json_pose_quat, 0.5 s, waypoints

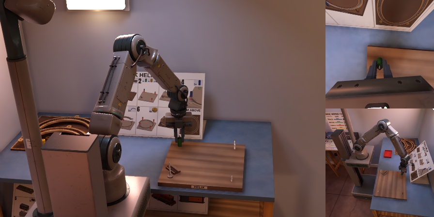R 558 -168 53, 0 0 -100, 17 -98 0, 16. Base. Camera -1141 -486 1039, 88 20 -44, 20 -98 -5
{"arm": {"position": [0.558, -0.168, 0.053], "rotation": [0.001, 0.996, 0.087, 0.000], "gripper": 0.016}, "base": [0.000, 0.000, 0.000]}

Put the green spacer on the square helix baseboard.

{"arm": {"position": [0.558, -0.168, 0.054], "gripper": 0.032}}
